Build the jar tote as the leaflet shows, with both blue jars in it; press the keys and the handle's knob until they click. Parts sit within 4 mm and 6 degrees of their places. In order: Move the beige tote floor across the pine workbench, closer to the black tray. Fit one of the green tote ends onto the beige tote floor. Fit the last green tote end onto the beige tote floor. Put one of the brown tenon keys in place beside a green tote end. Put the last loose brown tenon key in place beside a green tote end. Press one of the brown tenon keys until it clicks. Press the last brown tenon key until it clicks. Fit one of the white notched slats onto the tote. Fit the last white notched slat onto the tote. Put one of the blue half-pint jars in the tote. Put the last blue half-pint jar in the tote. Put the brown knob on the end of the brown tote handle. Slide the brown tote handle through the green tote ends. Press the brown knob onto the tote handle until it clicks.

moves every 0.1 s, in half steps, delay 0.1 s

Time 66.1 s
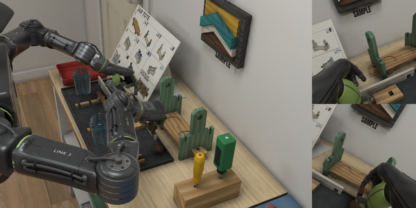C535 R506696495508595530588479543012t515528624i516566625m506545563r490542556l478542551e484653395 L482704550530591472410517460018t515476624i515430625m506457574r490460566l479461560e383665601

R576494430501500503500e473486441 L498516499
R585494446503502503500e482488460 L498502499500500500500
R594496470507504504500
R597496494509504505500
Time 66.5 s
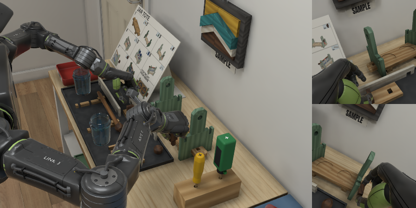C535 R523696482506595531589480542012t515528624i516566625m506545563r490542556l478542551e478650382 L482707550530591472410517460018t515476624i515430625m506457574r490460566l479461560e384667600

R595500519511504506500
R584508534511504506500
R559522538507504504500t503520494r500501500
R530532535505504504500
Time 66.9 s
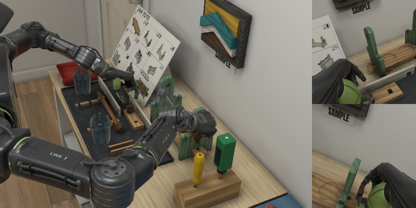C535 R542697487502593538591482538012t515528624i516566625m506545563r490542556l478542551e482651389 L482707550529591472410517460018t515476624i515430625m506457574r490460566l479461560e384667600

R508534526
R496532513
R493528508e503512511
R493522508e501508509
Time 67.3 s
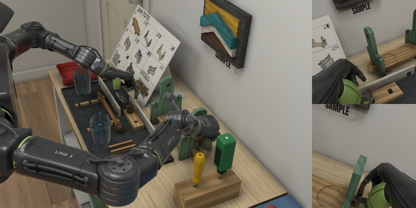C535 R544704491502592539591483537012t516528624i516566625m506545563r490543556l478542551e484656396 L482707550530591472410517460018t515476624i515430625m506457574r490460566l479461560e384666600

R496510505e502502507
R497502501
hold
hold
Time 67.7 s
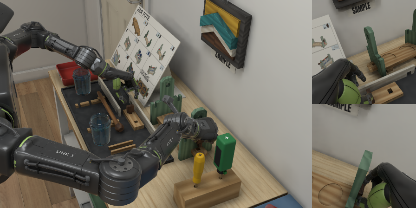C535 R544707493502592539591482537012t516528624i516566625m506545563r490543556l478542551e484657397 L482707550529591472410517460018t515476624i515430625m506457574r490460566l479461560e384667600

hold
hold
L499500502
hold
hold
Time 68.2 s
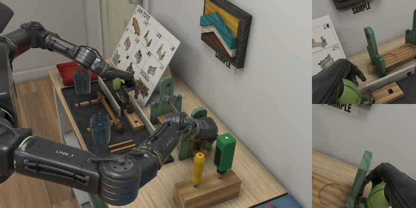C535 R544707493502592539591482537012t516528624i516566625m506545563r490543556l478542551e484656397 L482707550530591472410517460018t515476624i515430625m506457574r490460566l479461560e383666600

hold
R497500497503498499500 L497510497
R494504498503496499500 L496522499
R494506498503496499500 L496528499
R496508499 L498528499
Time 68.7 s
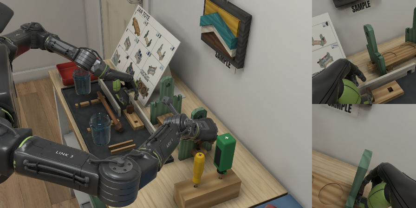C535 R544707492502592540591482538012t516528624i516566625m506545563r490543556l478542551e484657396 L482710550529591472410517460018t515476624i515430625m506457574r490460566l479461560e383668600

R496510499501498498500 L499526497
R496512499 L499520497
R498512499 L499512497
R498510499
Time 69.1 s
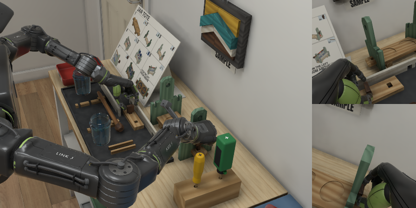C535 R543710492502591541590481540012t516528624i516566625m506545563r490543556l478542551e484659396 L482715550530591472410517460018t515476624i515430625m506457574r490460566l479461560e383670599

R498506499 L498498499
hold
hold
hold
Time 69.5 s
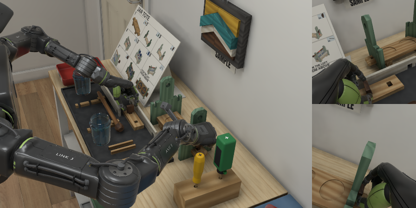C535 R543711492502591541590480539012t516528624i516566625m506545563r490543556l478542551e484659396 L482716550530591472410517460018t515476624i515430625m506457574r490460566l479461560e383670599

R498508499 Lt500496500i500504500
R498516499
R498522499 Li500504500
R498522499
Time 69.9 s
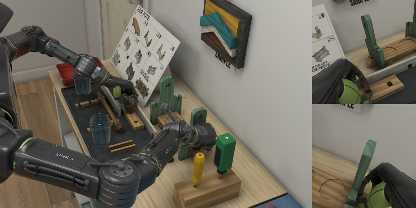C535 R543712493502591541590480539012t516528624i516566625m506545563r490543556l478542551e483660397 L482716550530591472410517460014t515474624i515432625m506457574r490460566l479461560e383670599

R499522497 Lt501491498i502510498m500500498r500500498l500499498
R498524499 Lt501483495i502517495m500500497r500500497l501500497
R500516500 Lt502481494i503518494m500500497r500500497l501500497
Lt502480494i503519494m500500497r500500497l501500497
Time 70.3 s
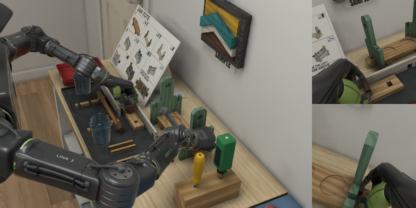C535 R543716492502591541590480540012t517529624i516566625m506545563r490543556l478542551e483662397 L482716550530591472410517460012t515473624i516434625m506457572r490460564l479461558e383670599

Lm500500497r500500497
Lm500500497r500500497l500500498
Lm500500497r500500497l500500498
hold
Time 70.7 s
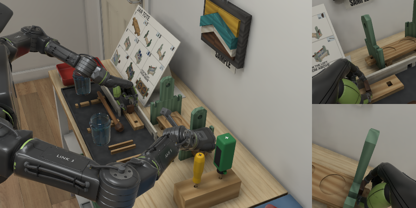C535 R543717493502591541590481540010t517530624i516566625m506545563r490543556l478542551e483663397 L481716550529591472410517460012t515472624i517435625m506456567r490460559l479461554e383670599

R498500499t500517495i502481493 Lm500500497r500499498l500499498
R498492499
R498486499
R501480498 Lm500499498r499499499l500499499
R499480497
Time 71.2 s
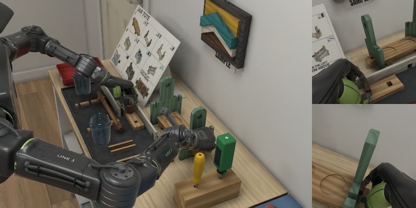C535 R543716493502591540590481540010t517530624i515565625m506545563r490543556l478542551e483662397 L482716550529591472410517460012t516472624i517435625m506456564r491459558l479460552e383670599

R499488497
Lt502480494i501518494r500499499l500499499
hold
hold
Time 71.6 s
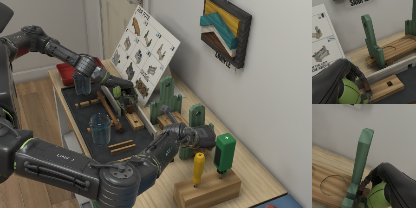C535 R543714493502591540590481540012t516529624i515566625m506545563r490543556l478542551e483661397 L482716550529591472410517460012t516472624i516435625m506455563r490458557l478459551e383670599

R498500499t502527490i505473489
R498506499t502529489i505471488
R498508499
R498508499i503470487
